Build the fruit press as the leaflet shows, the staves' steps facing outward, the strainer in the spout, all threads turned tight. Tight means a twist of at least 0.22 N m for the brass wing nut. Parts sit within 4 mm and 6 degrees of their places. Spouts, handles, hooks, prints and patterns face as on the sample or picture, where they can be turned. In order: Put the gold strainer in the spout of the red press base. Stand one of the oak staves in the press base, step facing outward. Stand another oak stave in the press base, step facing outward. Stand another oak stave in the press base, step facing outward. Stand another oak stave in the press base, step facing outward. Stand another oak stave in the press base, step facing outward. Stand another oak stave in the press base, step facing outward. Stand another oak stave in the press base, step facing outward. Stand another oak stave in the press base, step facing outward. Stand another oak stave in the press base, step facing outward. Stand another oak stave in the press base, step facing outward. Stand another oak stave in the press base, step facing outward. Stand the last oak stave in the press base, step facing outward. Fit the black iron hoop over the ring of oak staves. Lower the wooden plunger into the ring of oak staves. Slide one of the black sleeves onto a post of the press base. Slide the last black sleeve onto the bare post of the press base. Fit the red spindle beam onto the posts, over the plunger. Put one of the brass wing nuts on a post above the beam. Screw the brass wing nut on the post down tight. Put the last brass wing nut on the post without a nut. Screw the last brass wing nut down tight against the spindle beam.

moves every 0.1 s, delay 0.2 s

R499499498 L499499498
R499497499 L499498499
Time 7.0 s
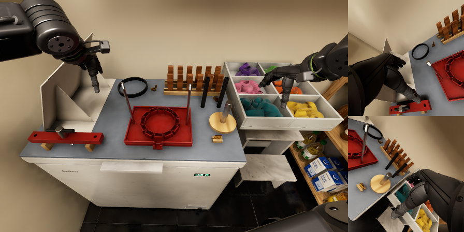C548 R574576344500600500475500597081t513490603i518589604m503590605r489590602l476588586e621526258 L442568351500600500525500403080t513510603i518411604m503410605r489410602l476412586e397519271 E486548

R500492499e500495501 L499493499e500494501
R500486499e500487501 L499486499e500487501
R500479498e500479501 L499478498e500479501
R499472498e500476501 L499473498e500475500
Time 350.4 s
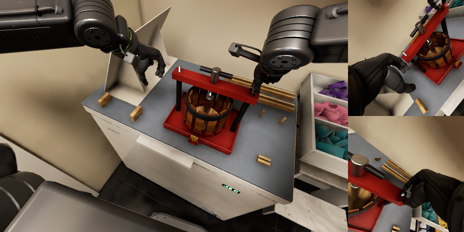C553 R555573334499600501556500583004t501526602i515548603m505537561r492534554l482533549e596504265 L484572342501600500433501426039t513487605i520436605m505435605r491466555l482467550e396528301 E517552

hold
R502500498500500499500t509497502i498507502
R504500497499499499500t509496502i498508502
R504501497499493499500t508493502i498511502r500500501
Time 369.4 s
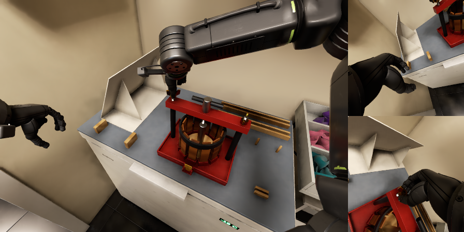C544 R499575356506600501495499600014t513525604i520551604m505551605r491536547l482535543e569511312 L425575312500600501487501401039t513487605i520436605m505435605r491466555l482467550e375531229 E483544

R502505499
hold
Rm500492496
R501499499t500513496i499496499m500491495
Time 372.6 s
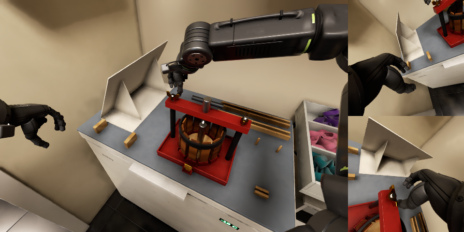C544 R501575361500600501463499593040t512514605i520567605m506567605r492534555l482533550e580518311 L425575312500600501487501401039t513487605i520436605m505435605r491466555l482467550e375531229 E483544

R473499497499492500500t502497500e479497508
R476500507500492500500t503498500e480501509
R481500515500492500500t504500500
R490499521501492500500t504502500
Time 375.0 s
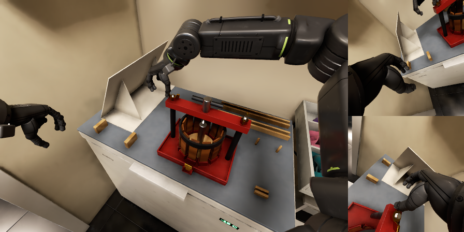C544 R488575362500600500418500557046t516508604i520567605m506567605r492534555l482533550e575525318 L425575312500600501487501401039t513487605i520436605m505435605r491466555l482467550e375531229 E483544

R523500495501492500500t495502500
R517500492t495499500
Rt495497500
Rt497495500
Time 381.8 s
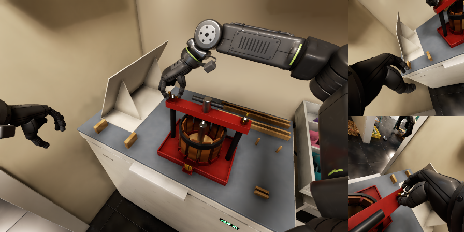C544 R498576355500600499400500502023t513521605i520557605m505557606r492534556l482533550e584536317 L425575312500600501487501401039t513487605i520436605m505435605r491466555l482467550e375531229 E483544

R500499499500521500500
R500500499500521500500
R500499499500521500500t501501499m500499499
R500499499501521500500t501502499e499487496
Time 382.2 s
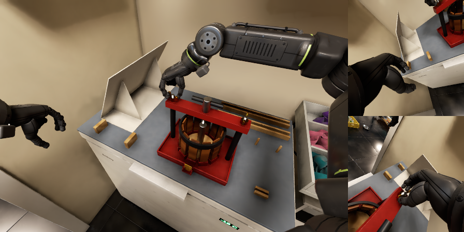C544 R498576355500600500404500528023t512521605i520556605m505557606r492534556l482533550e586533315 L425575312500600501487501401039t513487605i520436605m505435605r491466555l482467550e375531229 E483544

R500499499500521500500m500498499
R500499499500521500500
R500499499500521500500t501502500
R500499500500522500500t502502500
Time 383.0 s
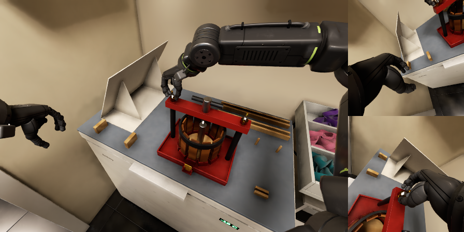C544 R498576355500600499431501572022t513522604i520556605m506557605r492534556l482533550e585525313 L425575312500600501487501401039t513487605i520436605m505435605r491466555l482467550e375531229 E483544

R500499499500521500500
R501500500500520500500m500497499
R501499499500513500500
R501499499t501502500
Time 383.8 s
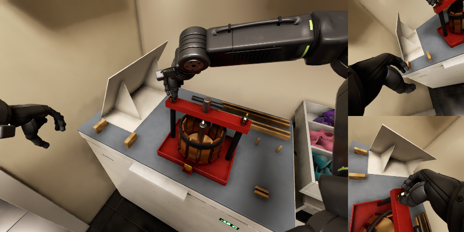C544 R498576356500600500462500593021t513522605i520556605m505556605r492534556l482533550e580521313 L425575312500600501487501401039t513487605i520436605m505435605r491466555l482467550e375531229 E483544

R500500499501512500500
R500500499501516500500e485491502
R500499499501516500500
R500499499500511500500
hold
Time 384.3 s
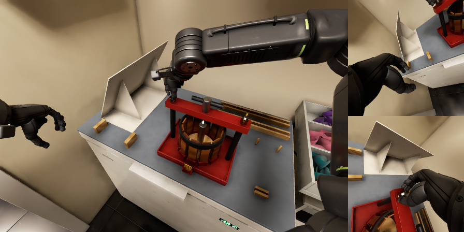C544 R498576356500600500473500596021t513522605i520556605m505556605r492534556l482533550e577519313 L425575312500600501487501401039t513487605i520436605m505435605r491466555l482467550e375531229 E483544

hold
hold
R501499500500504499500m500499500
R501499500500508499500
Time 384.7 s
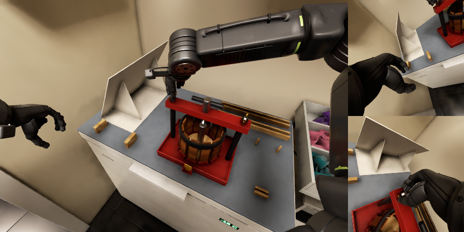C544 R498576356500600500482500598021t512522605i520556605m505556605r492534556l482533550e575518314 L425575312500600501487501401039t513487605i520436605m505435605r491466555l482467550e375531229 E483544

R501500500500511499500
R501500500500511500500
R501500500500508500500t501502499
hold
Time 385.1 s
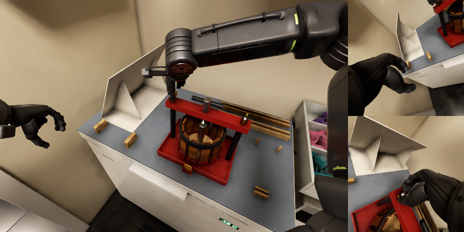C544 R498576356501600500491500600021t513522605i520556605m505556605r492534556l482533550e573517314 L425575312500600501487501401039t513487605i520436605m505435605r491466555l482467550e375531229 E483544

hold
R501499499
hold
Rt501500500i500503500m500503500
R501499499500497500500t501494500i500507500m500509500
R501499499501494500500t501493500i500507500m500510500
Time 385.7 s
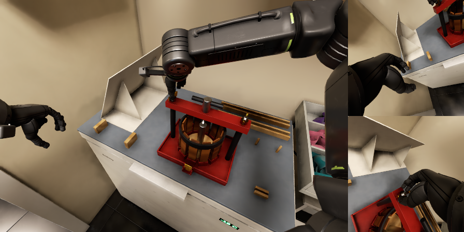C544 R498576356501600500497500600021t512522604i520556605m505556605r492534556l482533550e572516314 L425575312500600501487501401039t513487605i520436605m505435605r491466555l482467550e375531229 E483544

R501499498501489501500t501494500m500505500
R501499498500485501500t500497500
R501496498500484501500t499499500
R501492499500485500500
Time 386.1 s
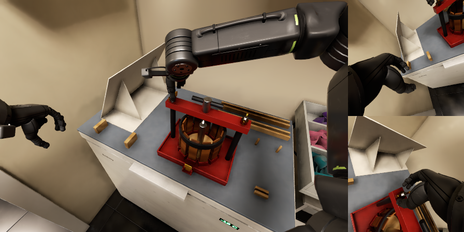C544 R498576356500600500488500599036t513515604i520563606m505565605r492534556l482533550e573517314 L425575312500600501487501401039t513487605i520436605m505435605r491466555l482467550e375531229 E483544

R501484499500489500500e507497495
R500478499500493500500e504493494
R500477498e502491494
R500481498
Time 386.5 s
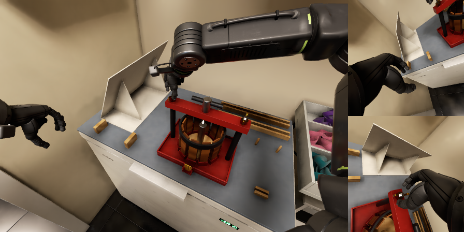C544 R498572356500600500471500596037t513515604i520564606m505564605r492534556l482533550e577518313 L425575312500600501487501401039t513487605i520436605m505435605r491466555l482467550e375531229 E483544

R501489498
R501495499
hold
hold
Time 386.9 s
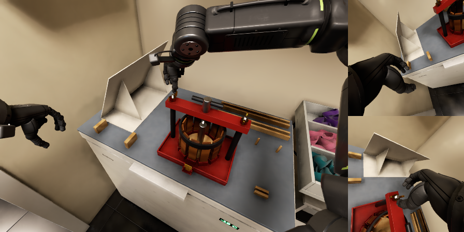C544 R498566356500600500469500595037t513515604i520564606m505564605r492534556l482533550e578516311 L425575312500600501487501401039t513487605i520436605m505435605r491466555l482467550e375531229 E483544

hold
R500499499500494500500t500497500i500503500m500503500
R499500500500488500500
R498500501500480500500m500502500
R497501501500474500500
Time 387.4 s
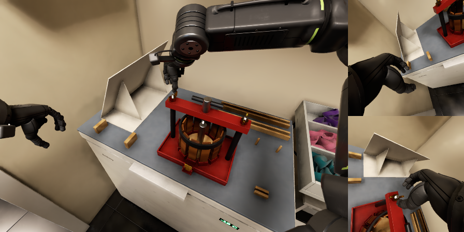C544 R498566356500600500468500595038t513514604i520564606m505565605r492534556l482533550e578516311 L425575312500600501487501401039t513487605i520436605m505435605r491466555l482467550e375531229 E483544

R496501501500470501500
R496500501501469501500
R496500501501469501500e505514504
R496501501500469500500e500513506
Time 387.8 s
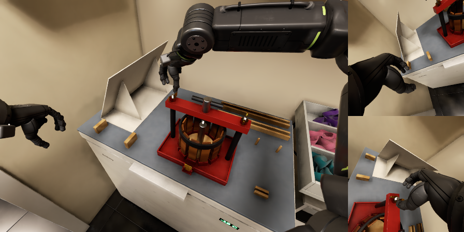C544 R496567356500600500442500581042t512512604i520566605m505567605r492534556l482533550e582520312 L425575312500600501487501401039t513487605i520436605m505435605r491466555l482467550e375531229 E483544

R495501501500469500500e497514508
R495501501500469500500e494516510
R495501501500469500500e493517510
R496501501500468500500e489516511
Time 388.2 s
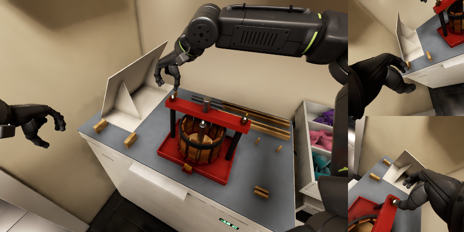C544 R494567357500600500416500554042t512512604i520567605m505567605r492534556l482533550e583525314 L425575312500600501487501401039t513487605i520436605m505435605r491466555l482467550e375531229 E483544

R496501501500468500500
R496500501501468501500
R495501501501469501500
R496501501500469500500
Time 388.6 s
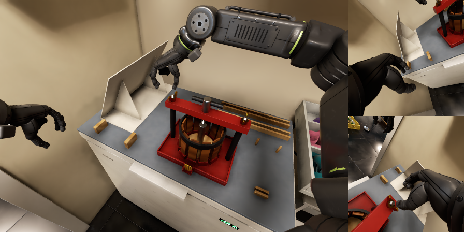C544 R493568358500600500402500518042t512512604i520567605m505567605r492534556l482533550e579531317 L425575312500600501487501401039t513487605i520436605m505435605r491466555l482467550e375531229 E483544

R496503500500472500500
R496505500500475500500
R498512500500483500500e484507506
R499516500500491500500
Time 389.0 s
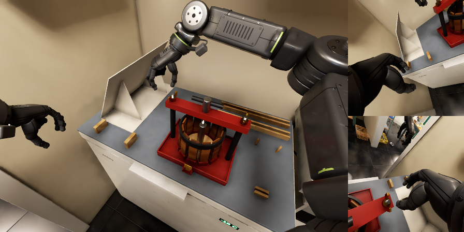C544 R491568358500600500402500480042t512512604i520567605m505567605r492534556l482533550e572536322 L425575312500600501487501401039t513487605i520436605m505435605r491466555l482467550e375531229 E483544

R501517499
R501514499
hold
R501504499
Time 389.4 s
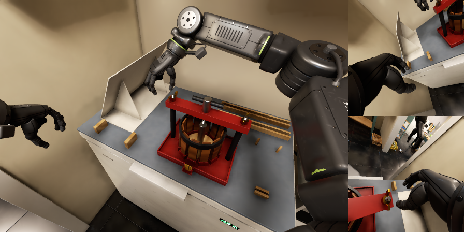C544 R490573358500600500406500465042t512512604i520567605m505567605r492534556l482533550e569538323 L425575312500600501487501401039t513487605i520436605m505435605r491466555l482467550e375531229 E483544

hold
hold
hold
R501499499
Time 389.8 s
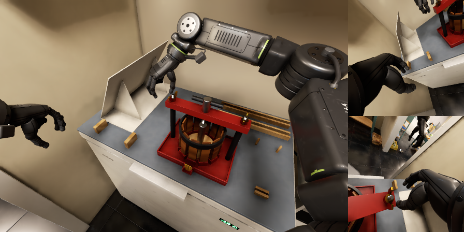C544 R490575358500600500406500465042t512512604i520567605m505567605r492534556l482533550e569539323 L425575312500600501487501401039t513487605i520436605m505435605r491466555l482467550e375531229 E483544

R503499499
R505498499
R507498499
R508499499
R508499498
R508500497
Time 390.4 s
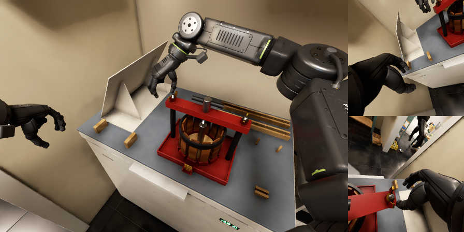C544 R491575359500600500406500465042t512512604i520567605m505567605r492534556l482533550e570539323 L425575312500600501487501401039t513487605i520436605m505435605r491466555l482467550e375531229 E483544

R507499497
R507499496500500499500
R507499495
R507500494t502498501
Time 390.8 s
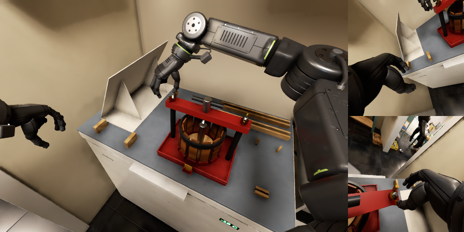C544 R494575358500600500406500465041t512513604i520567605m505567605r492534556l482533550e572540322 L425575312500600501487501401039t513487605i520436605m505435605r491466555l482467550e375531229 E483544

R506500494
R506499493t502497501
R505499493t503497500
R504499492
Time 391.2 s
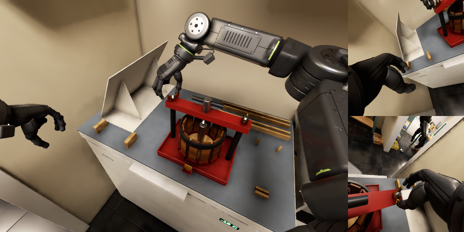C544 R496575357501600500406501465041t511513605i520567605m505567605r492534556l482533550e574540322 L425575312500600501487501401039t513487605i520436605m505435605r491466555l482467550e375531229 E483544

R503499492
R502499491
R502499492t504499500
R501500491
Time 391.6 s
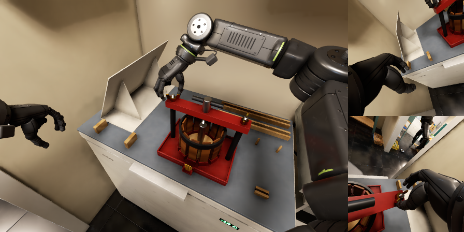C544 R497575354501600500406501465043t511511605i520567605m505567605r492534556l482533550e577540321 L425575312500600501487501401039t513487605i520436605m505435605r491466555l482467550e375531229 E483544

R500499491t505500500
R499499491t505501500e501497499
R501499498t506502500e498501501
Rt506503500
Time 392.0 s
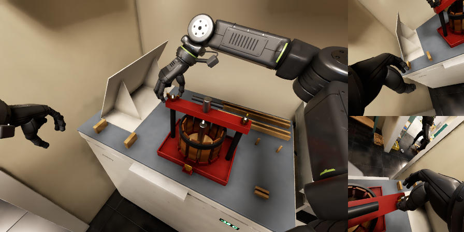C544 R497575352501600500406501465045t510509604i520567605m505567605r492534556l482533550e578540320 L425575312500600501487501401039t513487605i520436605m505435605r491466555l482467550e375531228 E483544

Rt505504500
R501500499t504504500
Rt503504500
Rt502504500
